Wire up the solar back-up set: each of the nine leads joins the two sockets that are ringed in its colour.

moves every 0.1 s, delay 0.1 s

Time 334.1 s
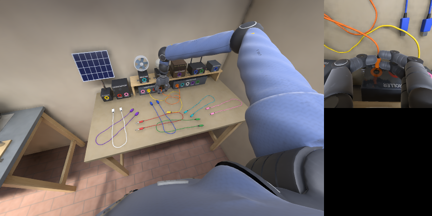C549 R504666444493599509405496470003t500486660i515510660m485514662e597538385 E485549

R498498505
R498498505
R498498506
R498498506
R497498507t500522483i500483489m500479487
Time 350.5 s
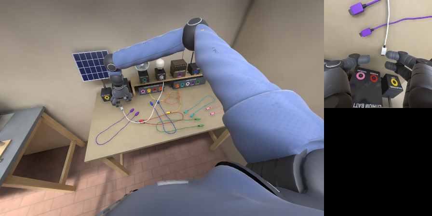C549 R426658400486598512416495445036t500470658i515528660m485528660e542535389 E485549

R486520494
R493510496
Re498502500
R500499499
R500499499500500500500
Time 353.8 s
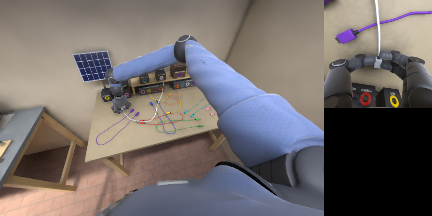C549 R421677398485598512416494446008t500484658i515511657m485517659e534550388 E485549

Rt500521486m500480490
Rt500520487i500486493
Rm500481490
Rt500519488i500487493m500482491
hold
Ri500487494
R500500499t500521486i500485492m500480490
R503494500t500524484i500483491m500478488
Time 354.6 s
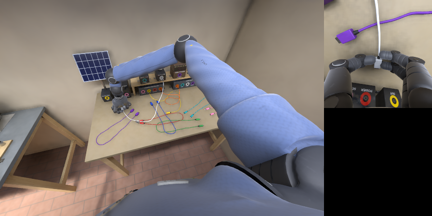C549 R421677398485598512416494446008t500483658i515512658m485517660e534550388 E485549

R507487501t500525483i500482490m500477487
R512476502t500524484m500478488e513484502
R517469503500501500500t500521486i500485492m500480490e518478502
R525464506t500520487i500486493m500481490
R535462510500501500500
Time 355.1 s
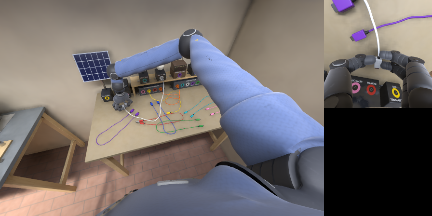C549 R427668399485598512416494446008t500484658i515511658m485517660e540543389 E485549

R545465513500502499500t500522485i500484491m500479489
R553475515500502499500t500524483i500482490m500477488e550484501
R557485517500502499500t500525482i500481489m500476487e553488499
R559494517500503499500t500524483i500482490m500477487e551495497
R560499516500503498500t500522485i500485491m500479489e552499495
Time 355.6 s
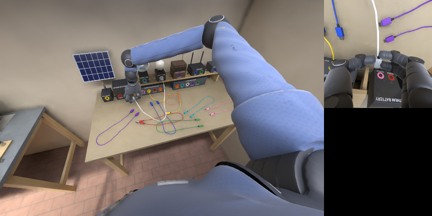C549 R449654406486598513414494448008t500484659i515511658m485517660e566533389 E485549

R561497517500503498500t500520487i500486493m500481490e552499493
R561497515500503499500t500519488i500487493m500482491e553498490
R562494513500503499500e554496487
R561489510500503499500e552495485
R562487507500503498500e551496483
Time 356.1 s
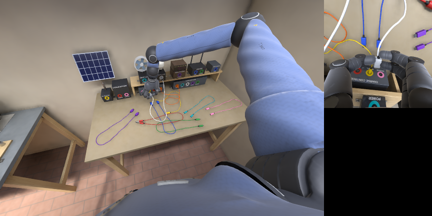C549 R486652416488598514411496454008t500483659i515511659m485516661e596530384 E485549

R563489509500503498500e552496480
R561493512500503498500t500521487i500486492m500481490e547500480
R560499518501504498500e544504480
R558505522e536505482
R559508526500503498500e535509482
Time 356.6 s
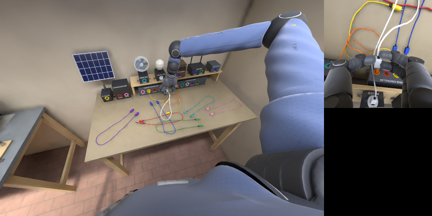C549 R520648423491598515409498459008t500484659i515511659m485516661e623529373 E485549

R559508526500504499500e530508483
R559507523500503499500t500523484i500484490m500479488
R559502521501502499500
R560501519501503498500t500520486i500486492m500481490e528506481
R558503519e522505484
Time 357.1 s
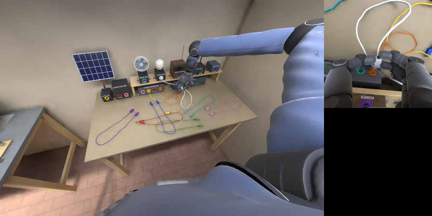C549 R553652437493599515407499464008t500484659i515511659m485517661e641532362 E485549

R548514522501502499500e513509491
R536525525501502499500t500519488i500487493
R516530527t500522485i500485491m500480489
R499529526t500524483i500483490m500478487
R491518524t500526481i500481488m500476486
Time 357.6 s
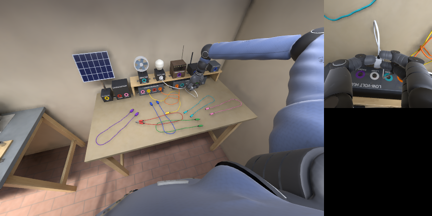C549 R575663450495599516406500467008t500484659i515511659m485516661e645537360 E485549

R491506520
R494499511
R498498502t500525482i500482489m500477487
Rt500522485i500484491m500479489
Rt500519488i500487493m500481491
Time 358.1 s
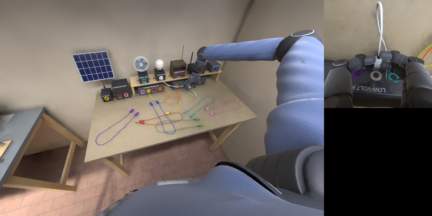C549 R573668459495599516406501467008t500484659i515511659m485517661e638540365 E485549

R498498500
R496497504501500500500t500519487e494499504
R495496508502499500500
R495496511
R496497510
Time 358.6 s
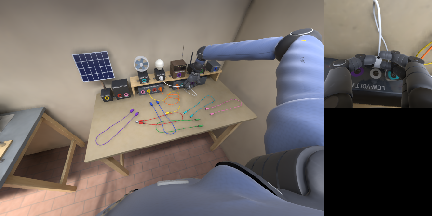C549 R572668461495598518406501466008t500483659i515511659m485516661e637539366 E485549

R497498508
R498498506
R498498504
R498498502t500521486i500486492m500480489
R498497502t500523484i500484491m500478488
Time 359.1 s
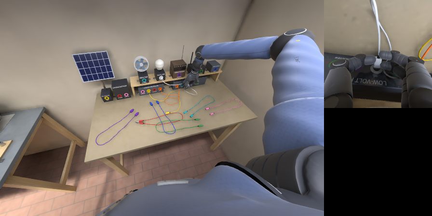C549 R571668466495598518406501466008t500483659i515511659m485516661e634540368 E485549

R498497501t500525482i500482489m500476486
Rt500527480i500481488m500475485
hold
hold
R497497505
R496497509
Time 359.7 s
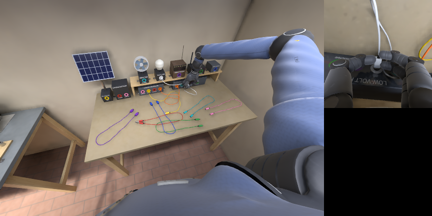C549 R571668466495598518406501466008t500484659i515511659m485516661e633540368 E485549

R495497511500500500500
R494497512
R495498510
hold
hold
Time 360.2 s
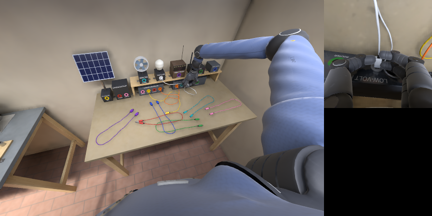C549 R570667469495598517406501466008t500484659i515511658m485516661e631541371 E485549

R497498507t500524483i500484491m500478487
R497498505t500511492i500495497m500490493
R497498504t500496498i500509501m500504498
R498497502t500489500i500514502m500509499
R498497500t500488500i500516503m500510500
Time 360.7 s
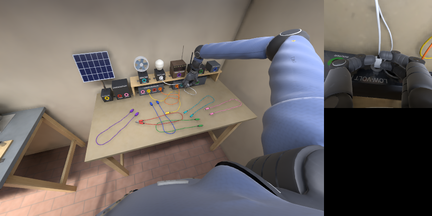C549 R570668469495598518406501466010t500483658i515512657m485517660e631541370 E485549

Ri500510502m500510501
Rt500497500i500503501m500510502
R498495497m500508502
R500487494t500501500
R502478489m500503501e508490494
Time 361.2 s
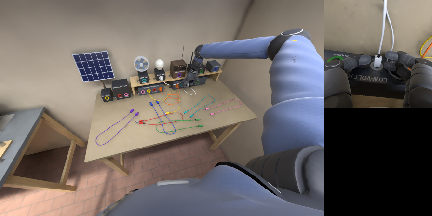C549 R570667468495598518406501466033t500472658i515526660m485528660e632540369 E485549

R505475479500498500500m500498500e515487489
R507478470499495500500m500496500
R509482465499489501500m500495500
R507485464499481501500
R504489459499472501500
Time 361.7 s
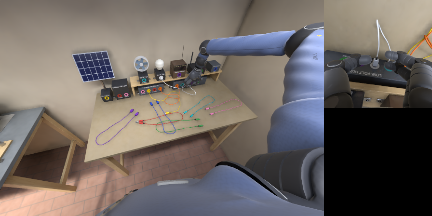C549 R573656456493598517409501458032t500472658i515526660m485527660e643534361 E485549

R498491456498466501500e523496480
R492494453498459501500e517494484
R487495453498455501500e511493489
R483497452497452501500e503494496
R481499454496452500500e496501504
